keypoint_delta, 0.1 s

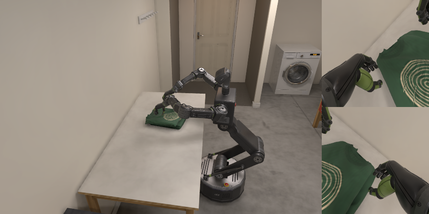R 5 1047 1980, -10 99 2, -98 -10 19, 39, tips 15 20 124, 21 74 125, 4 74 125, -13 75 122, -27 76 109. L -72 1050 1751, -9 100 4, 88 10 -46, 39, tips 15 -20 124, 21 -74 125, 4 -74 125, -13 -75 122, -28 -76 110. Base. Camera 1201, -3 49 87, 100 6 0

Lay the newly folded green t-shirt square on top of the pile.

R528501483495500501504501498t500500500i500499500m500499500r500499500l500499500 L531501493495500503503501499t500500500i500501500m500501500r500500500l500500500 B500500500
